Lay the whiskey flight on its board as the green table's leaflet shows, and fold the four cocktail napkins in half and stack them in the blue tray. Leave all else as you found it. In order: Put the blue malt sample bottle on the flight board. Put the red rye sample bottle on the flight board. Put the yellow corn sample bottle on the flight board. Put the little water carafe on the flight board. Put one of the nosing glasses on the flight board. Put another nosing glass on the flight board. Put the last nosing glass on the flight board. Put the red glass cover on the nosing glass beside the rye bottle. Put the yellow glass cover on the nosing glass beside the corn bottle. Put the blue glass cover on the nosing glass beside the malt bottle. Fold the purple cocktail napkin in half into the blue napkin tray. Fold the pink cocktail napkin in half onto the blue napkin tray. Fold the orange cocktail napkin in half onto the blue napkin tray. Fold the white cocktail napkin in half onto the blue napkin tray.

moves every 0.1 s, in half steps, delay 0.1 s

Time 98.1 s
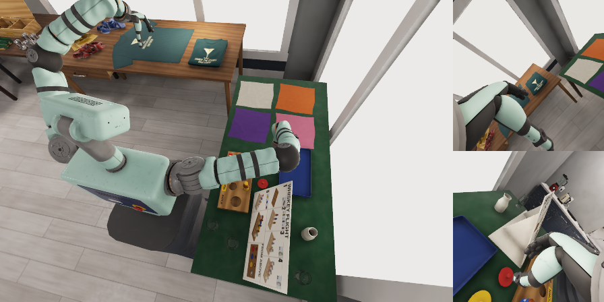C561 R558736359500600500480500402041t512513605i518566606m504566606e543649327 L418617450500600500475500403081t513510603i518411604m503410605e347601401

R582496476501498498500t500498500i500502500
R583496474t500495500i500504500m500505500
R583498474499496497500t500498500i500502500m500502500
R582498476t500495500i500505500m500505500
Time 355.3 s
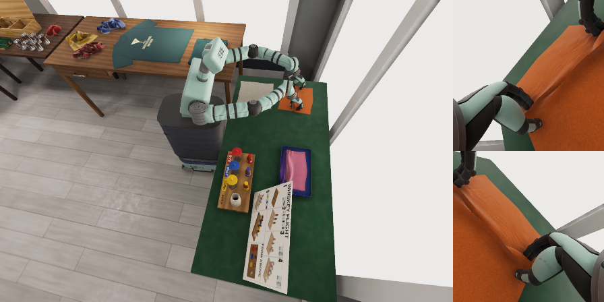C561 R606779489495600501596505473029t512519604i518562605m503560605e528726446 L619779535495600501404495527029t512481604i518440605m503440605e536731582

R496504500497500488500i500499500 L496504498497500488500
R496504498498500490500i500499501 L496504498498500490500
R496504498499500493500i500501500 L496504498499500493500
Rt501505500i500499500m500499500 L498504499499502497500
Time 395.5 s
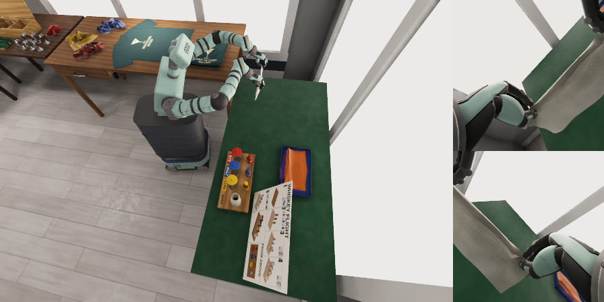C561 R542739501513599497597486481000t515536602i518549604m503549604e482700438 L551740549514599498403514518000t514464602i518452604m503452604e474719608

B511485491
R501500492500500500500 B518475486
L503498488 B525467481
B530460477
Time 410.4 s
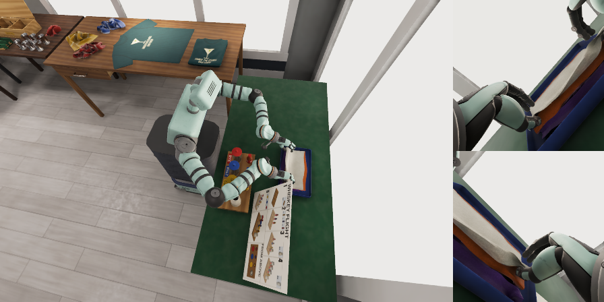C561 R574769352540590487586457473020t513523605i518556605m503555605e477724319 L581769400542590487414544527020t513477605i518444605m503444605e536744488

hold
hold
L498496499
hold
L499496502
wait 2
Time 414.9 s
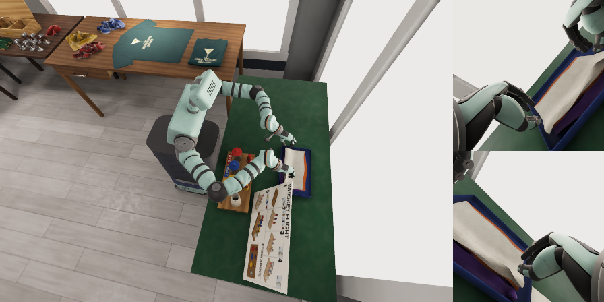C561 R572761358517598495594482471006t513530604i518548605m503549605e482717323 L577755401520598494407521529020t513477605i518444605m503444605e537733484

R502510510t500505500i500494500m500495500
R501510509m500495500e508504506
R500512506t500504500e508504506
R498512506t500503499i500496499m500499499
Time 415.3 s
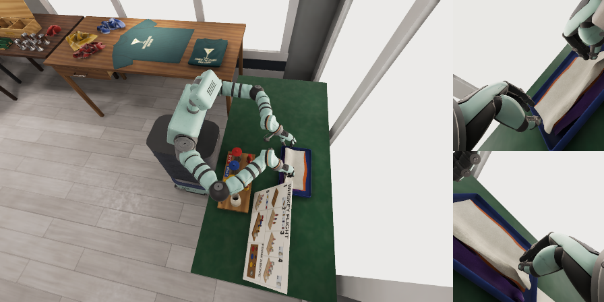C561 R573764360516599495594483471000t513534605i518543606m503543606e483717324 L577755401520598494407521529020t513477605i518444605m503444605e537733484

R498510506t501509497i499493497m500497498
R497510503
R495508502t500504499i499497499m500499500
R495506502i500497499
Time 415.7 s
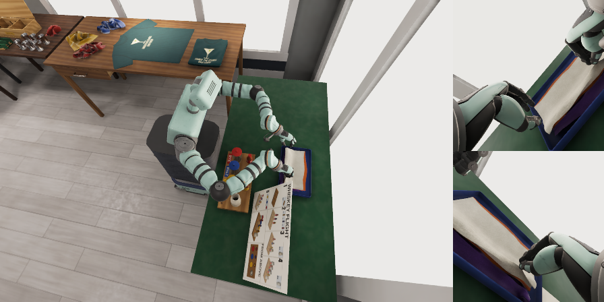C561 R572767360516599495594483471000t512535604i518542605m503541604e483719324 L577755401520598494407521529020t513477605i518444605m503444605e537733484

R495506502
R494508504t501504499
R494506504t502509497i499491497m501497499
R495506502t502515494i498488495m501495498
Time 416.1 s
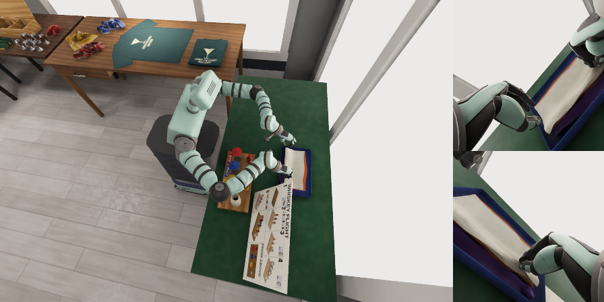C561 R572770361516599495594483471000t512535604i518542606m503542605e483720324 L577755401520598494407521529020t513477605i518444605m503444605e537733484

R495506502t502516493i498487494
R495506502
Rm500496497
R497500503i498489495
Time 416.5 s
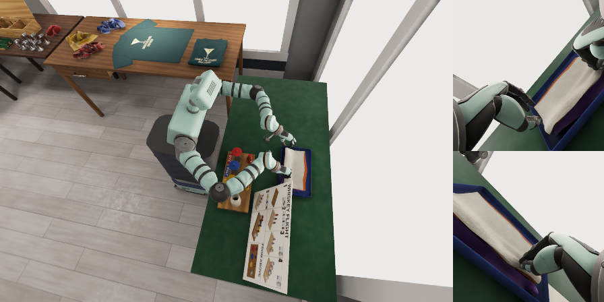C561 R571772361516599495594483471000t512537604i519540605m504541605e483721323 L577755401520598494407521529020t513477605i518444605m503444605e537733484

Rt503515494m500495497
Rm500495498
hold
hold
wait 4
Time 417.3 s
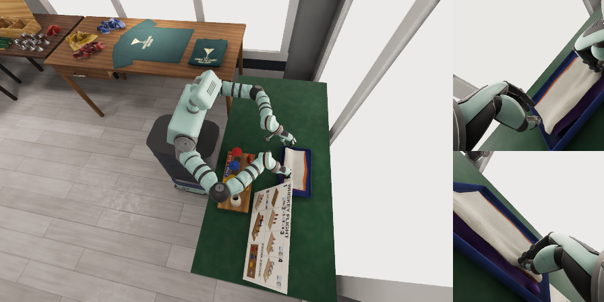C561 R571772361516599495594483471000t512539603i520539604m503541605e483721323 L577755401520598494407521529020t513477605i518444605m503444605e537733484

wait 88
R497494501 L498496504
R497490501 L498496506t500501500m500499500
R499486502 L498494510
R499482502 L499492513499500502500i500499500m500499500
R499480502 L499490513
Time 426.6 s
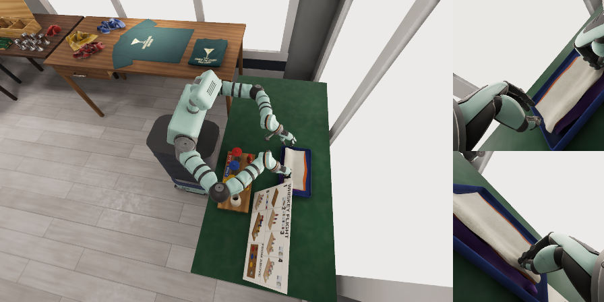C561 R571770361516599495594483471000t512539603i520539604m503541605e483720323 L577755403520598493407521529022t513478605i518444605m503443605e537733485

R497478501 L498490514501500503500t500501500i500498500m500499500
R497478501 L498492514
R498478504 L498492514t500502500i500498500m500498500
R499478502500502500500t502508496i497493497m500497498 L498490514
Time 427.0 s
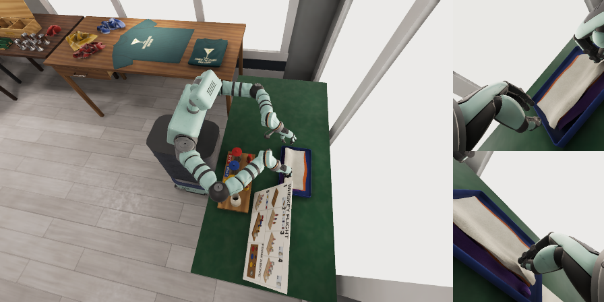C561 R571766360516599495594483471000t512539603i520539604m503541605e482718323 L577753405518598494406519529024t512478605i518442605m503443605e537733487

R497476501t501502499i498500499m500500499 L499490513t500502500m500498500
R496470500t500491501i499510501m500509501 L499490513501500503500t500503500i500498500m500497500
R496466498t501496501i500507502m500504501 L499488513m500498500
R494466498t501492501i500509501m500507501 L500486511t500504500i500496500m500497500
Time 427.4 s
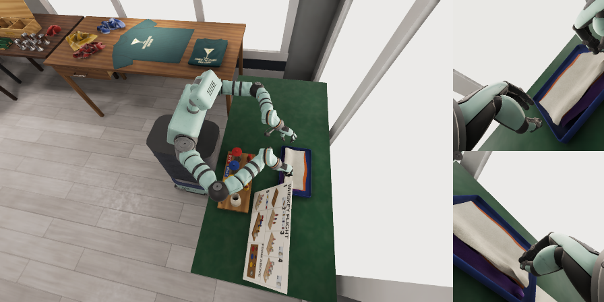C561 R571761360516599495594483470000t511535604i519543606m503545605e482716323 L577752407517598494406518529028t512481605i518440605m503440605e537732489

R496464498t501497500i500503500m500502500 L498486510t500502500i500498500m500499500
R496464500t500492500i499507499m500507500 L498488510t500504500i500496500m500496500
R496468500t501499500i499501499m500501499 L498488510499500502500t501502500i500499500m500498500
R496476500t500494500i499506499m500506499 L499490508t501503500i500497500m500497500
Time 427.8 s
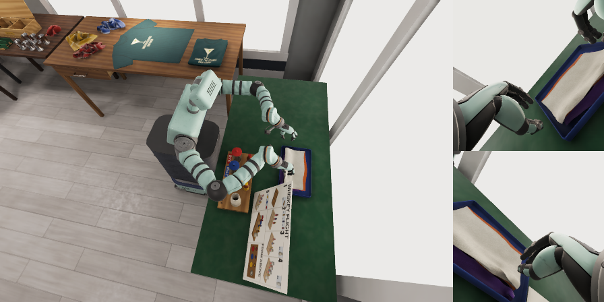C561 R570753360516599495594483470011t512528604i518551605m503551605e481713323 L577750409517598494406518529036t512485605i518436605m503436605e538731491

R497484501t500491500i499509500m500509500 L500492506
R497490501i500509500m500510500 Lt500502500
Ri500506500
L497498503
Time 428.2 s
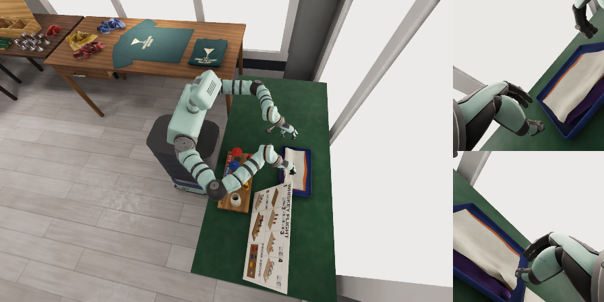C561 R570752359516599495594483470028t512520604i518559605m503560605e480712323 L578749410516598494406517529039t513487605i518435605m503435605e538730491

hold
R499496502t501498500i500501500 Lt500501500i500499500m500499500
R498494504i500501500 L498494506
R497490507t500497500i500503500m500502500 L499490508t500502500i500498500m500498500
R497482512501498498500t500497500i500503500m500503500 L498482514t500503500i500497500m500497500
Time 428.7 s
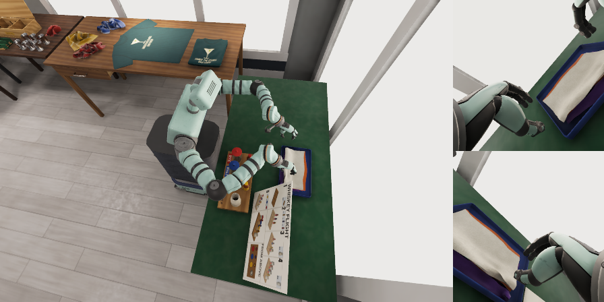C561 R570751360516599495594483470032t513517604i518561605m503561605e480712323 L578748411516598494406517529042t513488605i518434605m503434605e538730492

R497476516e509488510 L500476522501498498500i500498500m500498500
R498468521499500497500t500494500i500506500m500506500 L500470530t500505500i500495500m500495500
R496462524499498497500t500497500i500502500m500502500 L500462537499498497500t500502500i500498500m500498500
R496460531499498497500t500493500i500507500m500507500 L502460542t500507500i500493500m500493500
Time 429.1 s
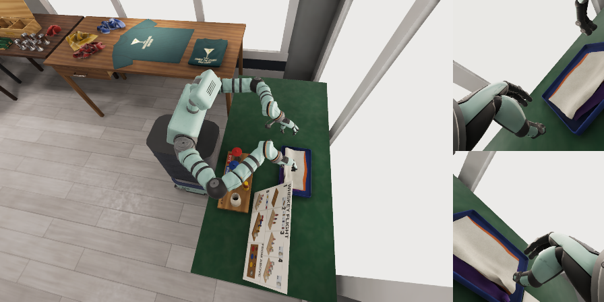C561 R570745364518598495594481471041t513513604i518566605m503567605e481708325 L578742417518598494406519528050t513492605i518429605m503429605e538727497

R497458533499498497500t500498500i500502500m500502500 L503460545499498497500t500503500i500497500m500497500
R500460537499498497500t500493500i500507500m500507500 L503464549500498496500t500508500i500493500m500493500
R498466540499498497500t500498500i500502500m500501500 L504468552502498496500t500503500i500497500m500497500
R498470545499496497500t500493500i500506500m500506500 L505476556501496498500t500507500i500493500m500493500
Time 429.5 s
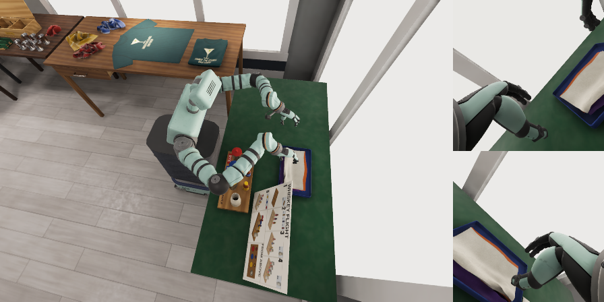C561 R570738371520598495594479472051t512508604i518571605m503571605e483706327 L579736426520598494406521527061t513497605i518424606m503424605e537725503

R499474548499496497500t500498500i500502500m500502500 L502480557t500504500i500496500m500496500
R499478549499496497500t500493500i500507500m500507500 L504482558499496497500t500506500i500495500m500494500
R501480550499496497500t500498500i500502500m500502500 L504484558i500497500
R501482550499496497500t500493500i500507500m501507500 L503484560501496498500t500504500i500496500m501496500
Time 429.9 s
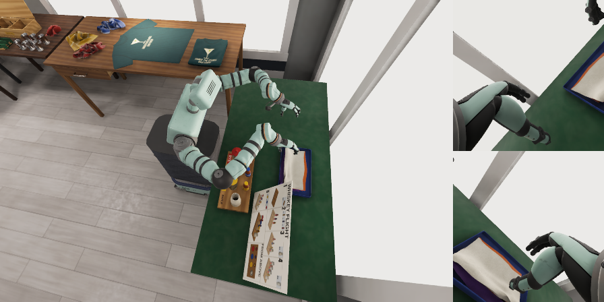C561 R570733382522597494594477476062t512502605i518577605m503577605e488702334 L581732440522597494406523524075t512504605i518417606m503417605e535723516

R501482550502496496500t500497500i500502500m501503500 L505484561501496498500t500503499i500496500m501496500
R499482549502496496500t500492500i500507500m500508500 L506482559499496497500t500503499
R499482549499496497500t500497500i500503500m500503500 L504484558501496498500t500503499i499498499m500497500
R499482548t501493499i500507499m500507500 L503484554501496498500t500503499m500498500
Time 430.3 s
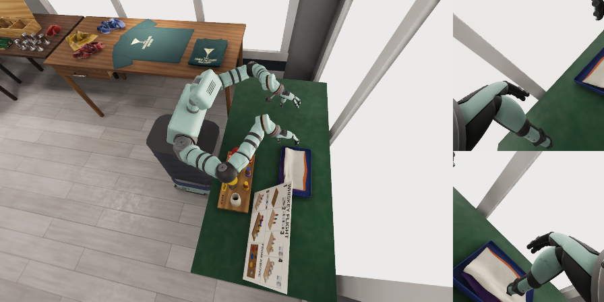C561 R570729393524597495595475479076t512495605i518584606m503583605e493700340 L582729453524597495405525522081t512508604i518415606m504413605e531722527

R500484541501498498500t501497500i500503500m500503500 L501486548i500497499m500498500
R499486534501496498500t500495499i500504499m500505500 L501488539500498500500i500496499m500498500
R498488525t500498500i500501500m500502500 L501490529500498500500m500499500
R497492516t500498499i500502499m500503500 L500492520501498498500t500501500i500497499m500499500
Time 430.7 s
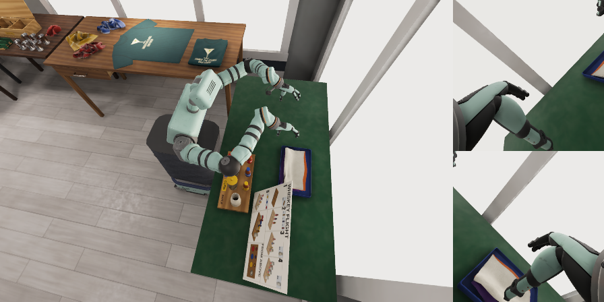C561 R571727401525597495595475480081t513491604i518588605m504588605e495698346 L583727462525597495405525520081t512510603i518412605m504411606e527721533

R498494510 L500494511
R498496504499500497500
Rt500499500 L497496501
hold
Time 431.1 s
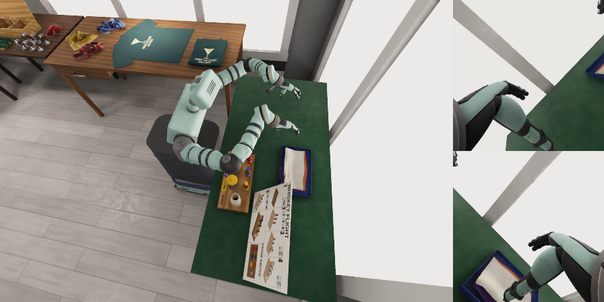C561 R571726403526596495594474481081t513490603i518589604m503590605e496698347 L583726464525597496405526520081t512511603i518411604m504411606e527721535

hold
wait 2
R497496497 L497496497
hold
L497496497
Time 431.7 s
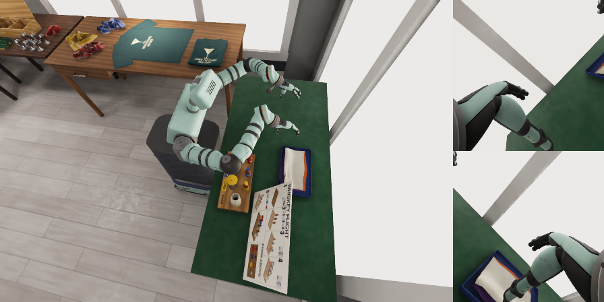C561 R571726403526596495594474481081t513489603i518589604m503590605e496698346 L583726464525597496405526520081t512511603i518411604m504411606e527721534

hold
hold
hold
B497500500
B488500500
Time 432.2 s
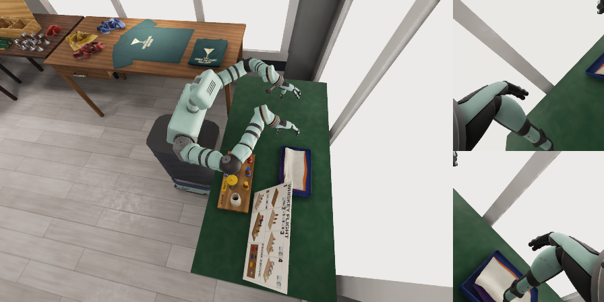C561 R571726402526596495594474481081t513489603i518589604m503590605e495698347 L583726464525597496405526520081t512511603i518411604m504411606e526721534

B476499500
B464499499
B454499499
R492494499 B446499500
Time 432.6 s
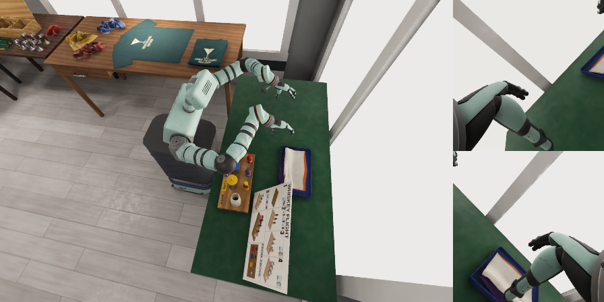C561 R559726405526596495594474480081t513489603i518589604m503590605e480697349 L571726466525597496405526520081t512511603i518411604m504411606e512721537

B441499500
B438499499
B438499499
B441499500
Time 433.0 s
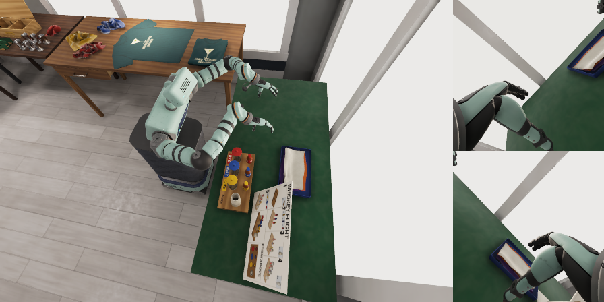C561 R533726410526596495594474480081t513489603i518589604m503590605e454698355 L545726471525597496405526520081t512511603i518411604m504411606e486721542

B445499500
B452499500
B463499500
B474499500
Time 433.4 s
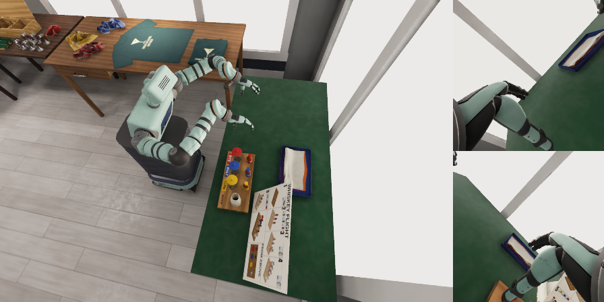C561 R509726415526596495594473480081t513489603i518589604m503590605e434698359 L522726476526597495406526520081t512511603i518411604m504411606e465721547

B486499500
hold
hold
hold
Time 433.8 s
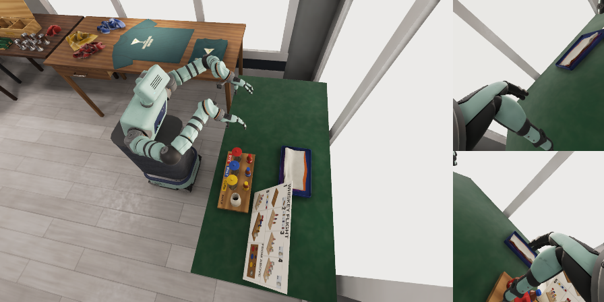C561 R505727415526596495594474480081t513489603i518589604m503590605e430698360 L518727476525597496405526520081t512511603i518411604m504411606e462722547

hold
hold
hold
hold
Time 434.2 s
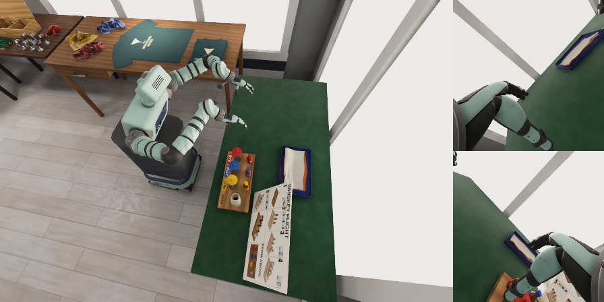C561 R505726415526596495594473480081t513489603i518589604m503590605e430698359 L517726477525597495405526520081t512511603i518411604m504411606e461721547

hold
hold
hold
hold
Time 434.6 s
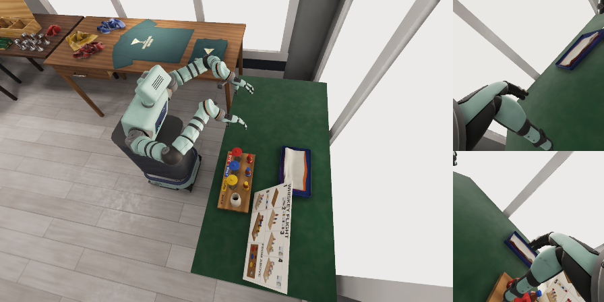C561 R505727415526596495594474480081t513489603i518589604m503590605e430698359 L518726476525597496405526520081t512511603i518411604m504411606e461721547

hold
hold
hold
hold
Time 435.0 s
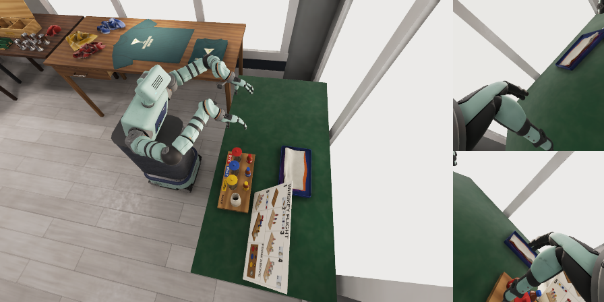C561 R505726415526596495594474480081t513489603i518589604m503590605e430698359 L518726477525597496405526520081t512511603i518411604m504411606e461721547

hold
hold
hold
hold
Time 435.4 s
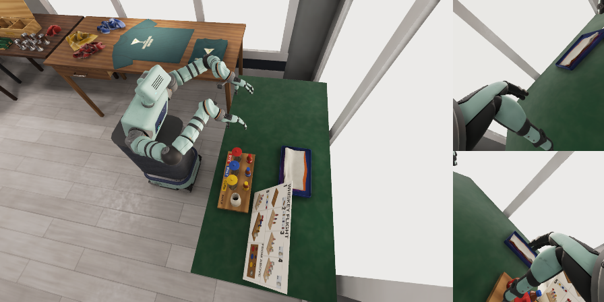C561 R505726415526596495594474480081t513489603i518589604m503590605e430698359 L517726477525597496405526520081t512511603i518411604m504411606e461721547

done
